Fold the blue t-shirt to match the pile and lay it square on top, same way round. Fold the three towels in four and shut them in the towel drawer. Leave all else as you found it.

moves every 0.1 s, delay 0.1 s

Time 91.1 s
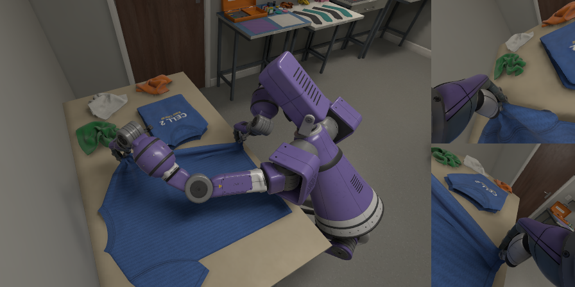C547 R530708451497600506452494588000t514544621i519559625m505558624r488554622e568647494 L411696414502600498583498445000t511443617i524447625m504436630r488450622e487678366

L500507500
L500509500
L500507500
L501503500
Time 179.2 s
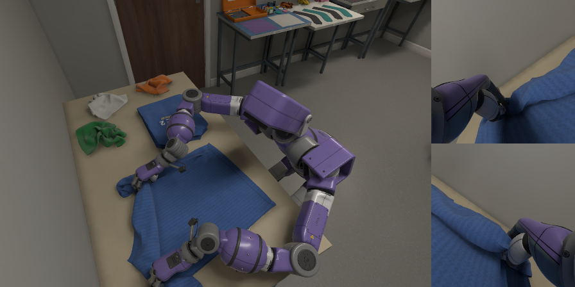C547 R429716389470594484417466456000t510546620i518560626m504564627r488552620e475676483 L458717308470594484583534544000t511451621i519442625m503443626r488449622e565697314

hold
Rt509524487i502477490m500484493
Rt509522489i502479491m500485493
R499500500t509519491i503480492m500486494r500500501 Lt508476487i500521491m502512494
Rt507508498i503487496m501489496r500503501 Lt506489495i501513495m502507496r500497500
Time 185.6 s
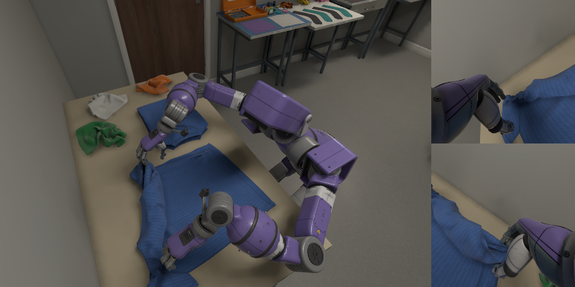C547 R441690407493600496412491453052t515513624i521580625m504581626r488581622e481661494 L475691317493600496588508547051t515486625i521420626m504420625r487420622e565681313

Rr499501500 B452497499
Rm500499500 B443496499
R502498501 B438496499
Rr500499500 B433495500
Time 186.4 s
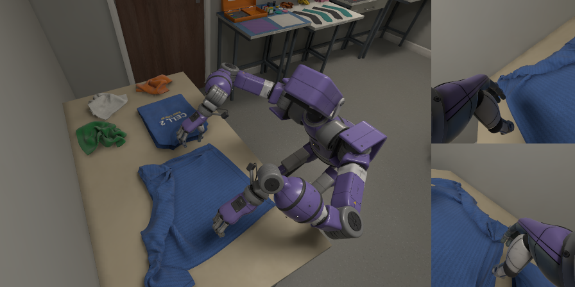C547 R480689433492600496412491453051t515513624i521580625m504580625r487581622e520661519 L514691343492600496588509547051t515486625i521420626m504420625r487420622e603681338

B450496500
B459497500
B471498499
B483499499
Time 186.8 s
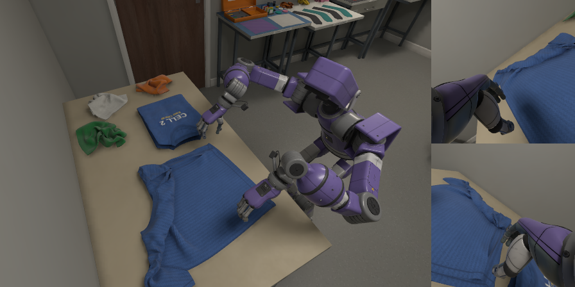C547 R499689445492600495412491453052t515513624i521580625m504580625r487581622e538661531 L532691355492600496588509547051t515486625i521420626m504420625r487420622e621681350

hold
hold
hold
hold
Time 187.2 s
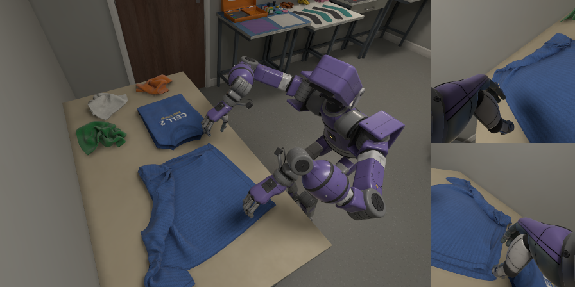C547 R502690447492600496412491453052t515513624i521580625m504580625r487581622e542661533 L535691357492600496588509547051t515486625i521420626m504420625r487420622e624681352

hold
hold
hold
R500500500500502500500 L500500501500498500500
R500500500500504500500 L501500502500495500500
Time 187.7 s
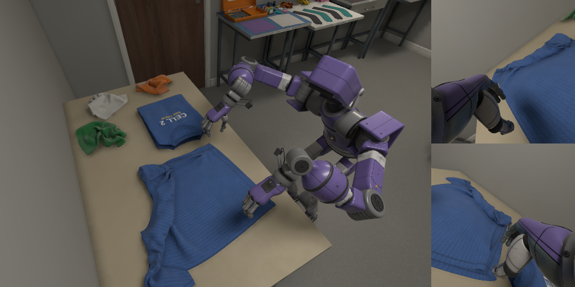C547 R502690447492600496412491453052t515513624i521580625m504580625r487581622e542661533 L535691357492600496588509547051t515486625i521420626m504420625r487420622e624681352

R499501499500507499500 L501501503500492500500
R498502499500510499500 L502502504501489500500m500501500
R498504499500512499500t500501500m500499500 L503503506501486499500
R498505500501514499500m500501500r500499500 L503504507501485499500t500499500i500501500r500501500
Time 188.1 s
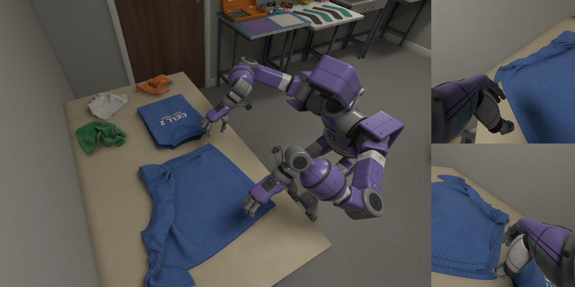C547 R501690447493600496408492462052t515513624i521580625m504580625r487581622e541661531 L536691358493600496582509556051t515486625i521420626m504420625r487420622e623681353

R498506500501515499500t500505500i500497500m500499500 L504505508501483499500
R498507500500515499500t500501500i500499500m500500501 L505507508501483499500
R498509500500515499500t500504500i500497500m500498500 L506508510500483499500
R497511501501516499500t500499500i500501500r500499500 L507509510500483499500i500501500e493495504
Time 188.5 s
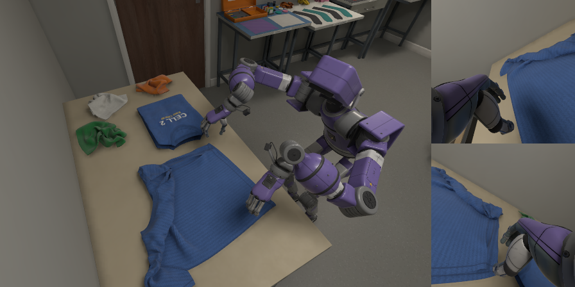C547 R501692447494600498402493481048t515516624i521578625m504580625r487580622e540660526 L538693361495600496568507573050t515486625i521421626m504421625r487420622e619682355

R497511500501515499500i500501500 L507510510501483499500m500501500e494491503
R497512500500515499500i500501500m500499500 L508510510501483499500r500501500e493491504
R497513501500515499500 L508511511501483499500t500499500e492493505
R497513501500516499500m500501500r500499500 L508512512501483499500i500501500e495484503
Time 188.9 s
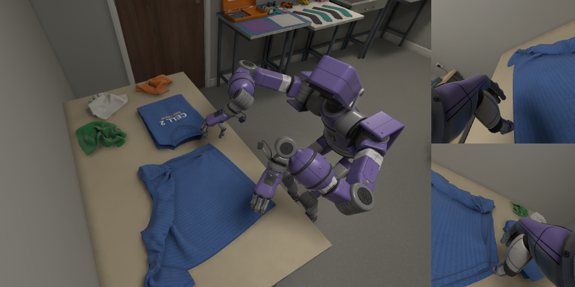C547 R500697447495600499400495502048t515516624i521579625m504579625r487579622e538661521 L541697365497600496548505588049t515486625i521422626m504421625r487421622e616680357

R497513501501515499500i500499500m500499500 L508513512501483499500e496476503
R497513501501515499500m500499500 L509512511501483500500e496473504
R497514501500515500500m500499500 L509513511501484500500e497476504
R497516502500516500500 L510516512501484500500e496481505
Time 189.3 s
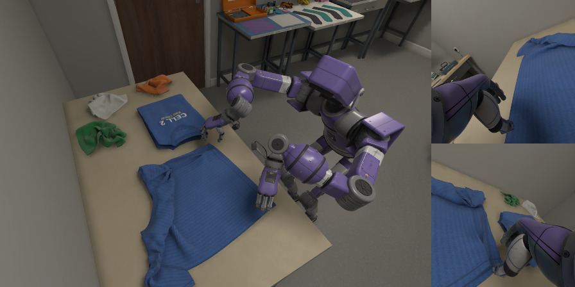C547 R498702447497600501403497524047t515516624i521578625m504578625r487578622e537662515 L544702370499600496525504597048t515485625i521422626m504422625r487421622e614672358

R496519502500517500500 L512518513501484499500e495484506
R496521502500517499500e499502486 L513520514501485499500e493489507
R496520503500515499500e500498488 L512519513501487500500e495493505
R497516503500512500500e500499490 L510517511501489500500e494497505
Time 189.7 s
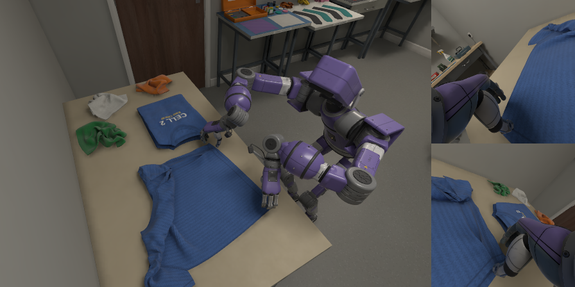C547 R497709448497600501410497544047t515516624i521578625m504578625r487578622e536664510 L549709374500600497505503600048t515485625i521422626m504422625r487421622e612665360

R498513502500509500500e500501492 L508513509500491500500e495498504
R498510501500507500500e500500494 L506510506500494499500e497498503
L503504503500497500500
R500501501
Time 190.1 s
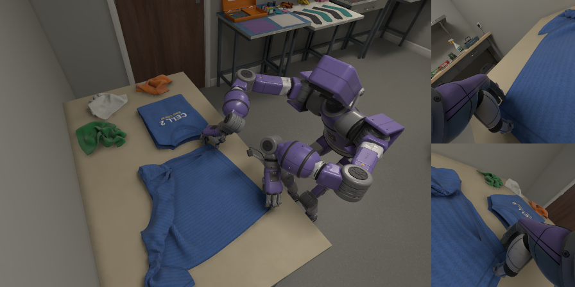C547 R496716449498600501419498559047t515516624i521578625m504578625r487578622e536664506 L553715379500600497490503599048t515485625i521422626m504422625r487421622e611664362

hold
hold
R499501499500501500500 L499502499
R498502498500502500500 L499503499501499500500e499495502
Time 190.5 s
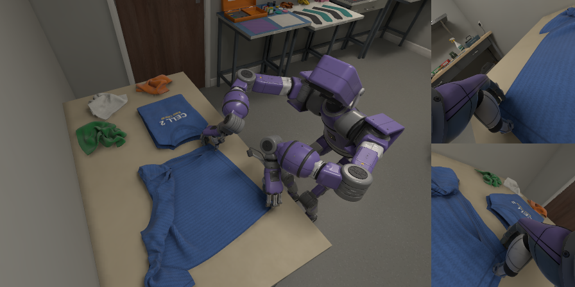C547 R496716449498600501420497560047t515516624i521578625m504578625r487578622e536664506 L553716379500600497489503599048t515485625i521422626m504422625r487421622e610664362

R497503497500503500500 L498504498501498500500e499494502
R496504497500503500500 L496503497500497500500e498494503
R496505497500504500500 L496505496500497499500e496497504
R496503497500504500500 L496504496500497500500e497494504
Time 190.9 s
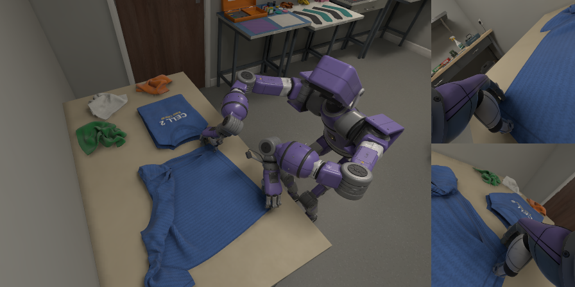C547 R495717448498600502422498562047t515516624i521578625m504578625r487578622e536665504 L552717378500600498486502599048t515485625i521422626m504422625r487421622e610662363

R498504498500503500500 L498504497500497500500e498495503
R498503498500502500500 L498502498500498500500e498495503
L498501499
hold
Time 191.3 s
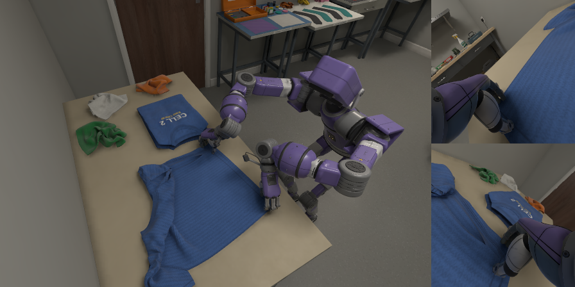C547 R493718447498600502425498566047t515516624i521578625m504578625r487578622e536666502 L551719377501600498483502598048t515485625i521422626m504422625r487421622e609660364

hold
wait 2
R500501500 L500502500
R500502500
R500503500 L501503500
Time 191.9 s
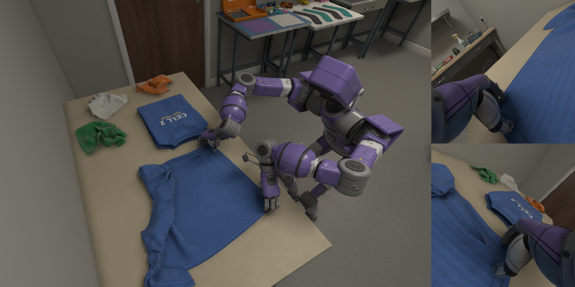C547 R493719447498600502425498566047t515516624i521578625m504578625r487578622e536666501 L551719377501600498483502598048t515485625i521422626m504422625r487421622e609660364

R499503500
R500503500 L500503500
R500503500t500501500
Lt500499500
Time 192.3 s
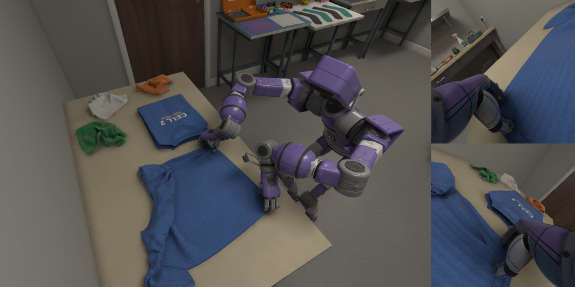C547 R493719447498600501425498566047t515515624i521578625m504578625r487578622e536666501 L551720377501600498483502598048t515485625i521422626m504422625r487421622e609660364

Rt500505500i500497500m500499500r500495500 L500503499t500495499i500503499m500502499r500505500
Rt501518497i500490498m500495499r500494500 Lt501484497i500509498m500505499r500507500
Rt503529493i500484497m500492498 L500502499t502474494i500514497m500507498
Rt503526493i500485497m500491498r500495500 Lt502476494i500513498m500507499r500504500
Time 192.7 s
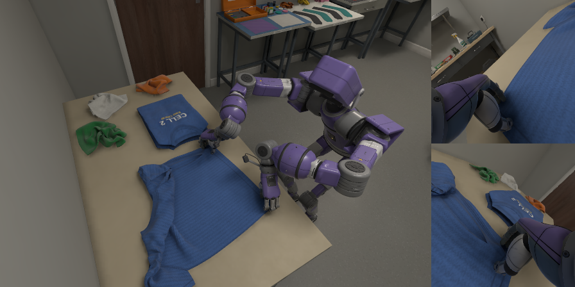C547 R493720447498600501425498566032t515525623i521571624m504574624r487574622e536666501 L551720377501600498483502598034t515476623i521429624m504425624r487427622e609661364

Rt501513497i500492499m500493500r500494500 L500501500t501485496i500510499m500507499r500505500
Rt499499502i500498501r500493500 L500501501t500499500i500503500m500505500r500506500
R500501501t499495503i500500501r500494500 Lt498522506i500488503m500496502r500496500
R500500500t499494503m500498501r500495500 L500500500i500485503m500494502
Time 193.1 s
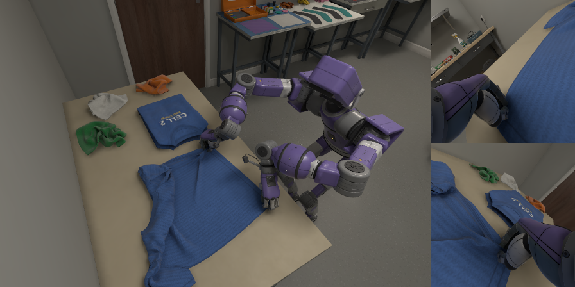C547 R493720447498600502425498566009t517540620i521562624m504566624r487566622e536667501 L551721377501600498483502598008t516459620i521439623m504433623r487433622e609661364

Rt499497501m500498500r500495500 Li500485502m500493502
Ri500499500m500497500 Lt500511501i500489501
Lt500509501i500497500m500499500
Rt500500501r500499500 Lt500509501i500503500
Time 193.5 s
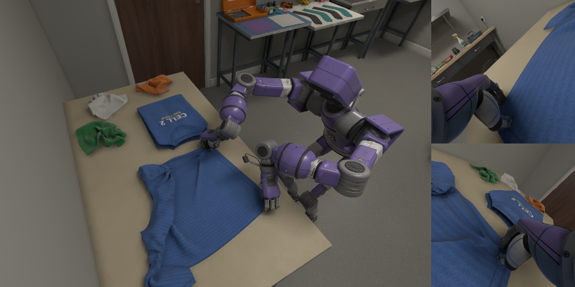C547 R493720447498600502425498566010t516537622i521561624m504564624r487561622e536666501 L551720377501600498482502598038t515477624i521422626m504426626r487426622e609661364

Rr500499500
Rt499497501i500500501 Li500503500
Rt499496501r500498500
Ri500500501m500500501
Rt499496501i500501500
Lt500503500
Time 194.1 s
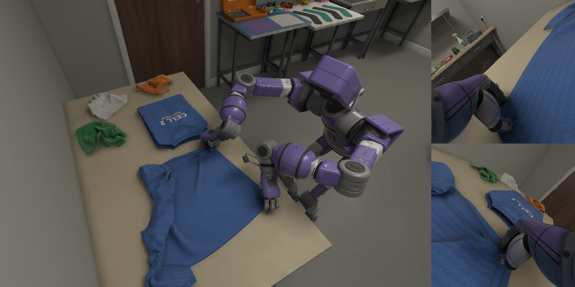C547 R493720447498600502425498566011t516536623i521561625m504563625r487558622e536666501 L551720377501600498482502598040t515481625i521426626m504426625r487426622e609661364

Ri500501500r500499500
Rt500496502
Rt500503500i500497500m500498500 Lt500497500i500506500m500505500r500505500
R500500500t501515495i499490497m500494498 L500500500t500496500r500506500e500496501
R500498500t503528487i499483493m500490496r500499500 L500498500t500495500i500507500m500505500r500506500e500493501
R500495501t504530484i499481492m500489495 L500496500t500495500i500507500m500505500r500506500e501489503
R501493501r500498500e501491501 L501493500t500496500i500507500m500505500r500506500e500488503
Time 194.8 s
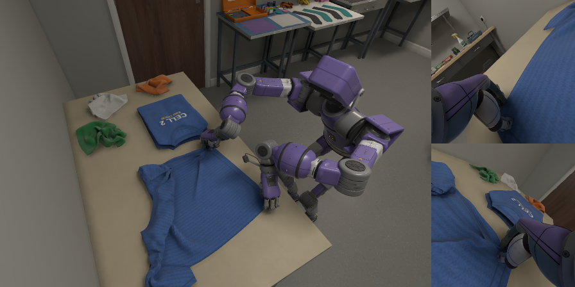C547 R493719447498600502425498566002t516541622i520557624m504559624r487557622e536666501 L551720377501600498483502598032t515478624i521432626m504431625r487432622e609659364

R503491502t504528485e502488502 L502491500t500496500i500507500m500505500r500506500e503488502
R505491502t504529484i501481492m501491496r500498500e502489503 L504491499t500495500i500507500m500505500r500506500e503488502
R507492504r500498500e501492505 L506492498t500495500i500507499m500505500r500506500e506487500
R507494504t504530484i497481492m501490497e501494506 L507493499t500495500i500507499m500505500r500506499
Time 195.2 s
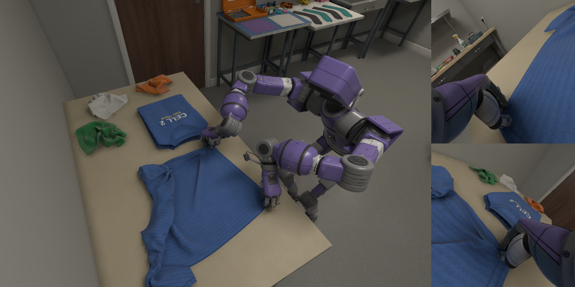C547 R494717448498600502425497566001t515541622i520557624m504558624r487556622e537662502 L552717377501600498483502598021t515474624i521440626m504436625r487438622e610654365

R507496504t503531483i491485493m500488495r500498500e501493506 L506495499t500495500i500506500m500505500r500506499
R506497503e500494504 L505497499t500495500i500504500m500505500r500506500
R505499502t507531483i498480491r500498500e502494503 L505499499t500495500m500506500
R503499502m501488495e502492501 Lt500495500m500506500
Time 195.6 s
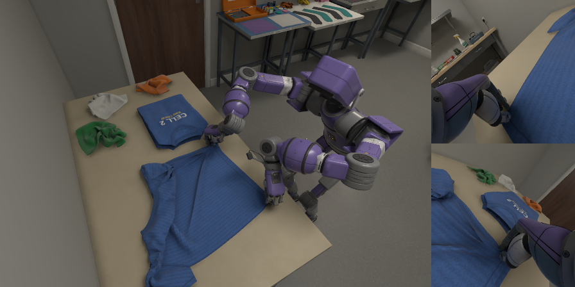C547 R497714450498600502425497566000t510542621i517556624m503558625r487553622e537660504 L554715376501600498483502598006t515467624i521449626m504444626r487447622e612652364

Re501495500 L502500500t500495500
Lt500495500
Lt500494500
Rr500499500 Lt501488496i499507498m500503498
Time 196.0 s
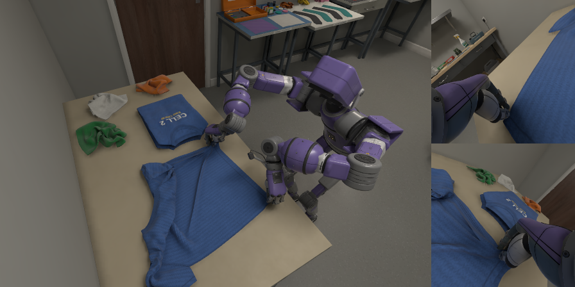C547 R498714450498600502425497566000t513542622i522555625m503557625r487552622e538658505 L555714376501600498483502598000t515462625i521449625m504449626r487449622e613651364

Rt507532483 Lt503476489i498515494m501507496
Lt502485494i499511496m501504498
Ri497480491m501488495 Lt502492497i501508497m500501499
Rt507532482i497479490 Lt501499499i503503499m500499500
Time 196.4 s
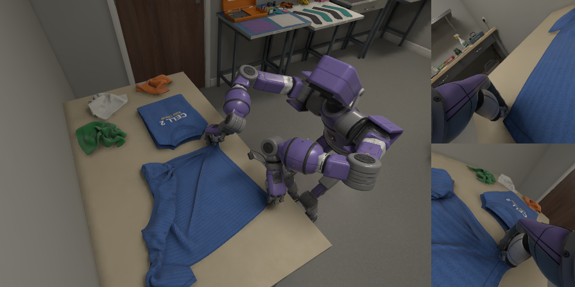C547 R498714450498600502425498566000t513542622i522555625m503558625r487551622e538658505 L555714376501600498483502598000t514457624i517448626m504451624r487449622e613652364

Rm502487494r500499500
Rt507533482m502487494 Li501502499
Ri497479490
hold
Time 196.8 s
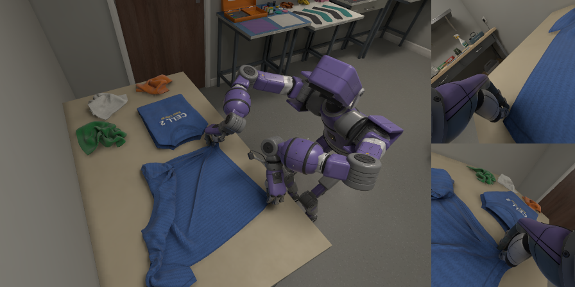C547 R498714450498600502425498566000t513542623i522555625m504557625r487550622e538658505 L555714376501600498483502598000t515459623i521448626m504450624r487449622e613652364

Ri497478490 L499500501t500499499i500502499r500499500
L498500501t500501500i500499500m500498501r500498500
L497500502t500506501i500494500m500493501r500494500
Rm501486494r500499500 L497500503t500503501i500496500m500495501r500496500
Rt507534481 L496500505t500507501i499492500m500492500r500492500
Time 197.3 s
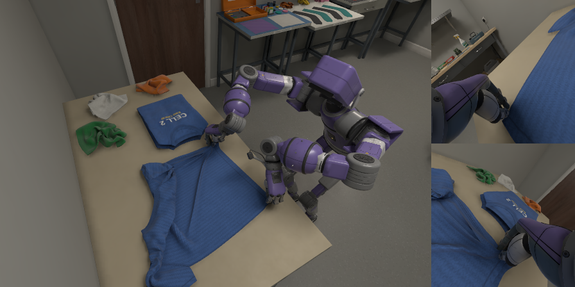C547 R498714450498600502425498566000t513542623i522555625m504557626r487550622e538658505 L555714376501600498483502598000t515459623i522448626m504449625r487448622e612652364

L495500505t500502500i499498500m500498500r500498500
Ri497478489 L495500505t500506500i499495500m500494500r500494500
L495500504t500501500i500499500m500499500r500499500
L495500504t500506500i500494500m500494500r500494500
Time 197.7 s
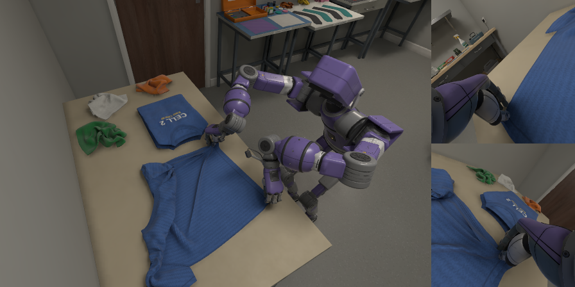C547 R498714450498600502425498566000t513542623i522555625m504557626r487550622e538658505 L553714378501600498483502598008t515465624i521441625m504442625r487441622e610652366

L495501504t500501500i500498500m500499500r500499500
L496501504t500506500i500494500m500494500r500494500
L497500503t500501500i500498500m500498500r500498500
L497500503t500506500i500495500m500494500r500494500
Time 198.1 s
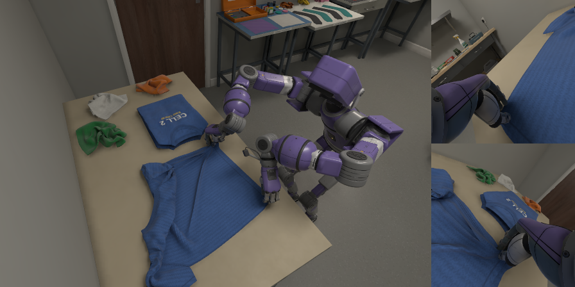C547 R498714450498600502425498566000t513542623i523555625m504557626r487550622e538658505 L551715380501600498483502598018t515470624i521436625m504437625r487436622e608652368

L497500502t500502500i500498500m500497500r500498500
L498501502t500506500i500495500m500494500r500495500
L498501502t500501500i500498500m500498500r500498500
L499502502t500506500i500495500m500495500r500495500
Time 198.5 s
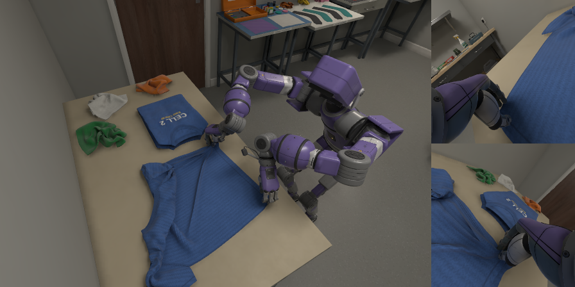C547 R498714450498600502425498566000t513542623i523555625m504557626r487550622e538658505 L550715381501600498483502598027t515474624i521432625m504432625r487431622e607652369

L499504502t501509500i500491500m500491500r500491500
L499506501m500492500
L499509501
L500508500t500502500
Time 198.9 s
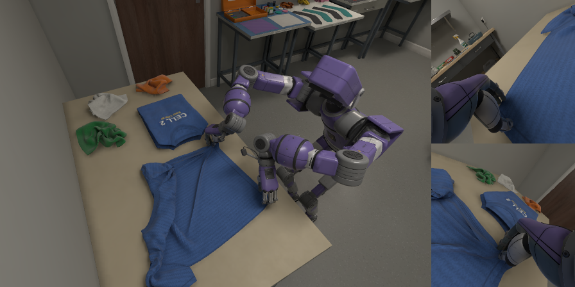C547 R498714450498600502425498566000t513542623i523555625m504557626r487550622e538658505 L549716382501600498483502598045t515483624i521423626m504422625r487422622e606653369

L500507500
L500503500
hold
hold
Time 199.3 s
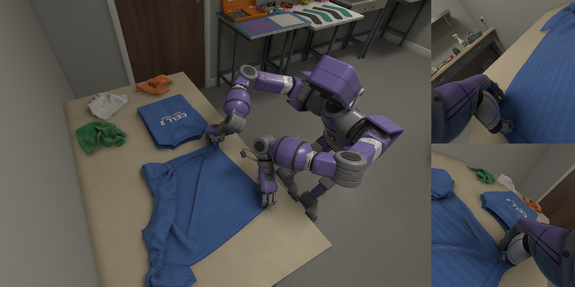C547 R498714450498600502425498566000t513542623i523555625m504557626r487550622e538658505 L549719382501600498483502598049t515485624i521421626m504421625r487421622e606655369

L500500500
L500501500
L500502500
L500503500
L500503500
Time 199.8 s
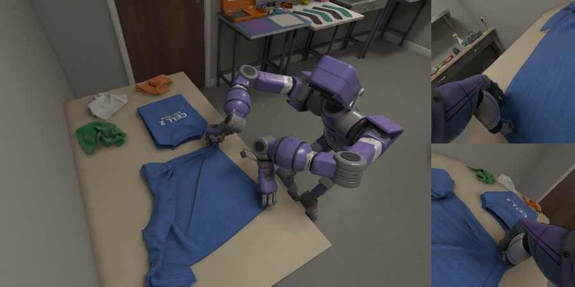C547 R498714450498600502425498566000t513542623i523555625m504557626r487550622e538658505 L549719382501600498483502598049t515485624i521421626m504421625r487421622e606655369

L500503500
L500503500
hold
Lt500498500i500501500r500503500
Lt501488499i500507499m500503499r500506500
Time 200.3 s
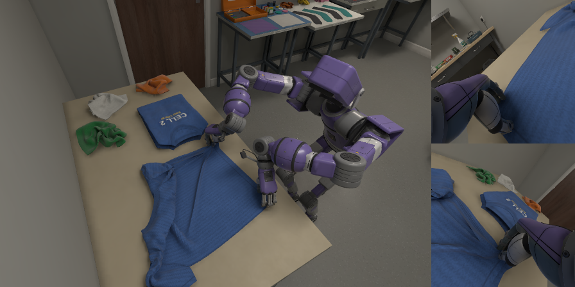C547 R498714450498600502425498566000t513542623i523555625m504557626r487550622e538658505 L549720382501600498483502598049t515485624i521421626m504421625r487421622e606656369

Lt501478496i500512498m500506498
L501503499499499500500t502474494i500514497m500508498r500504500
Li500511498m500508499r500505500
L500501500t500496500i500505500r500506500
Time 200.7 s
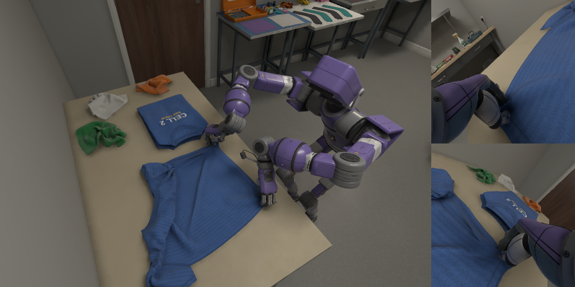C547 R498714450498600502425498566000t513542623i523555625m504557626r487550622e538658505 L549721382501600497482503598016t516462620i521434623m504428623r487427622e605656369

Lt499505503i500500501m500503501r500506500
L500501500t499508503i500498501r500505500
L500502500t499507502m500502501r500505500
Lt499506502i500498501m500501501
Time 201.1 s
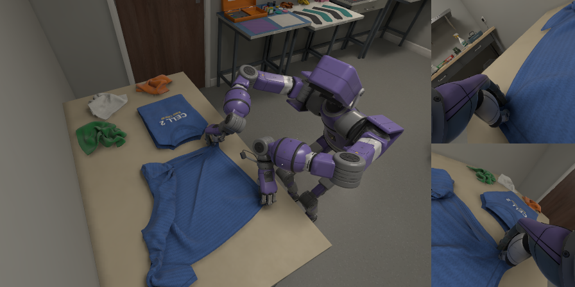C547 R498714450498600502425498566000t513542623i523555625m504557626r487550622e538658505 L549720382501600497482503598013t516463621i521436624m504432624r487434622e605656369

Lt499505502
Lt499508502i500497501m500498501r500498500
Lt499511502i500494501m500496500r500493500
Lt499513502i500493501m500495500r500491500
Lt500513502i500494501m500495501
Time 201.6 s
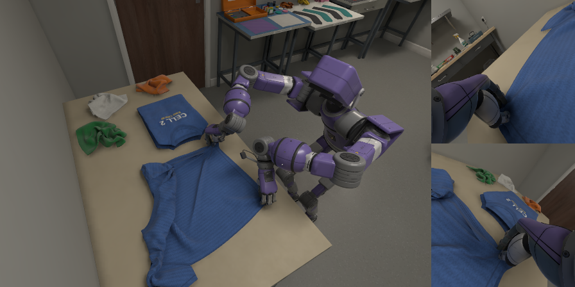C547 R498714450498600502425498566000t513542623i523555625m504557626r487550622e538658505 L549720382500600497482503598019t515467623i521434625m504432625r487434622e605656369

L500502501t500513502i500495501
Lt500513502
Lt500512501i500497500m499500500
Lt500503501i500501500m500501500r500503500
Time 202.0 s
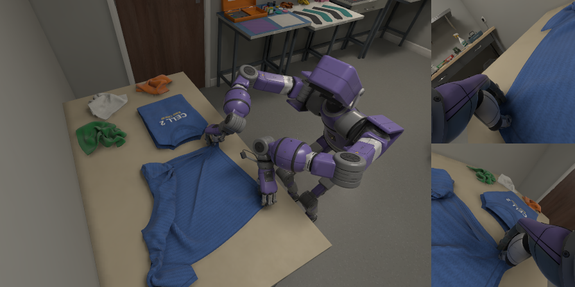C547 R498714450498600502425498566000t513542623i523555625m504557626r487550622e538658505 L549720382500600497482503598032t515475624i521428626m504428626r487428622e605656369

Lt500493499i500506499m500503499r500506500
L500502500t501483497i500511498m500505499
Lt502474492i500515496m500507498
Lt503472489i499515495m500508497r500502500
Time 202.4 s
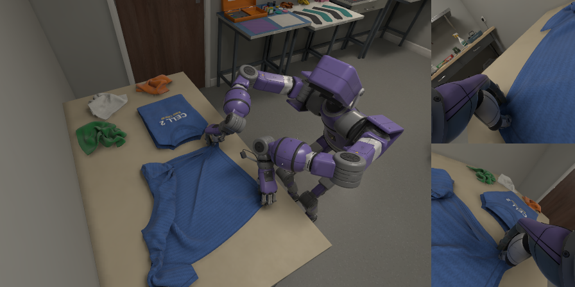C547 R498714450498600502425498566000t513542623i523555625m504557626r487550622e538658505 L549720382500600498482502598024t515471623i521433625m504430625r487433622e605656369

L500501500t502484494i499510497m500507498r500504500
L500501500t500498500i500503500m500503500
L500502500t500502502i500502500m500500501r500504500
L500503500t500505503i500501501m500499502r500504500
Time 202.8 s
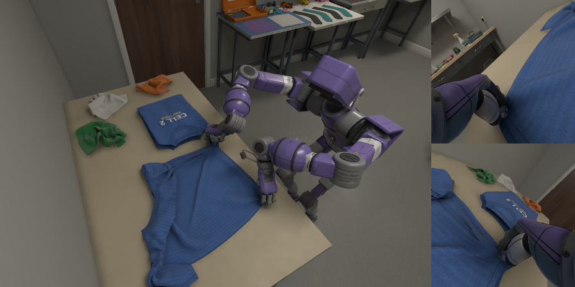C547 R498714450498600502425498566000t513542623i523555625m504557626r487550622e538658505 L549721382501600497482503598000t516455619i520440623m504438623r487436622e605656369

Lt500507503i500499501
Lt500507503r500502500
Lr500502500
Lt499505502i500498501
L500502501t499507502i500497501m500498501r500498500
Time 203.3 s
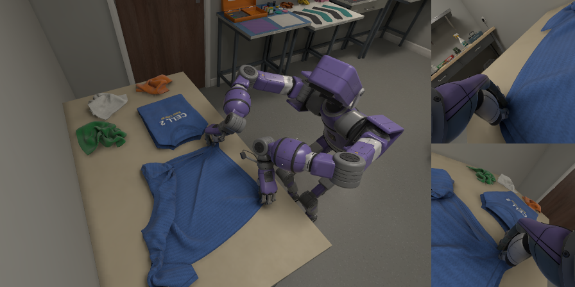C547 R498714450498600502425498566000t513542623i523555625m504557626r487550622e538658505 L549720382500600497482503598005t516459622i521441624m504438624r487441622e605656369

Lt499510502i500495501m500497501r500494500
Lt499511502i500494501m500497501r500493500
Lt500511502i501495501m500497501
Lt500511502i501495501
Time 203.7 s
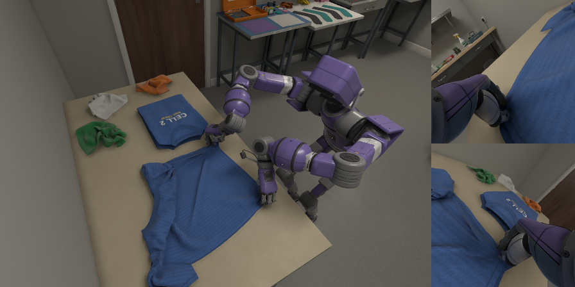C547 R498714450498600502425498566000t513542623i523555625m504557626r487550622e538658505 L549720382500600497482503598012t515464622i521438624m504436625r487436622e605656369

L500502500t500506502i500498501m500499500r500502500
Lt500496500i500502500m500502500r500506500
Lt501486496i499508497m500505498
Lt502479492i499512496m500507497
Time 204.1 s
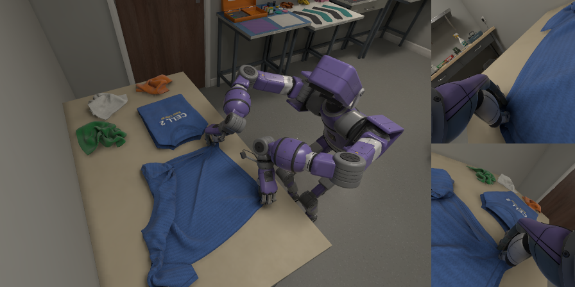C547 R498714450498600502425498566000t513542623i523555625m504557626r487550622e538658505 L549720382500600497482503598014t515465623i521437625m504436625r487438622e605656369

Lt503477490i499514495m500508497
L500501500t503480490i500513496m501507498r500501500
Lt503481491
L500502500t503483492i500513496m500504499r500503500
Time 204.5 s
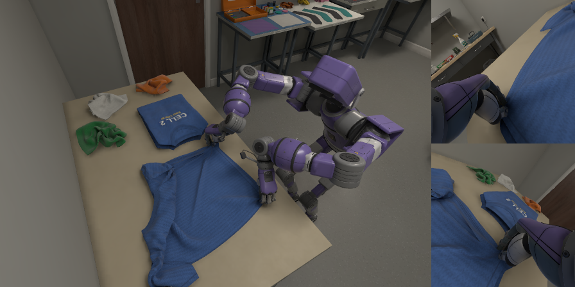C547 R498714450498600502425498566000t513542623i523555625m504557626r487550622e538658505 L549720382501600497482503598000t516455620i521441624m505443623r487441622e605656369

Lt502488495i499510497m500503500
Lt501493498i499507498m500502500r500503500
Lt501494498
Li500506499
Lt501489495i500510497m500503499r500501499
Lt503477489i499516494m500507498
Lt504473485i499519492m500508497r500501500
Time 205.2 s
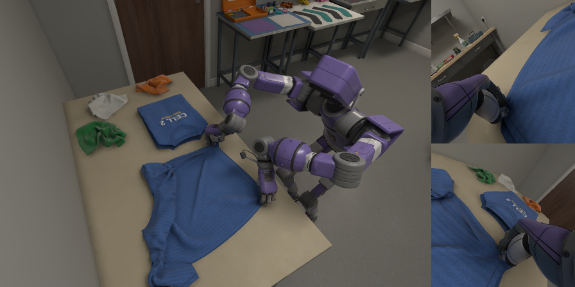C547 R498714450498600502425498566000t513542623i523555625m504557626r487550622e538658505 L549720382500600497482503598000t516456621i521442624m504444624r487445621e605656369

L500502500t504472484m500508496
Lt504472484i499520491m500508496r500501500
Lm501508496r500502500
hold
Lt502473485i491517493
